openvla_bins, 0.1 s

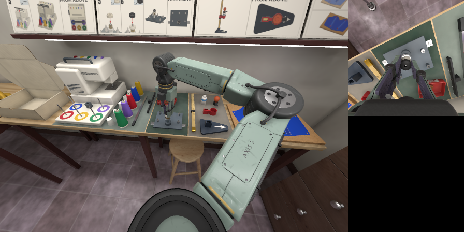R -36 -23 615, 0 72 69, -86 -35 37, 25. Camera 513, 0 -72 -69

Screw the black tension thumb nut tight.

128 128 128 128 155 154 0
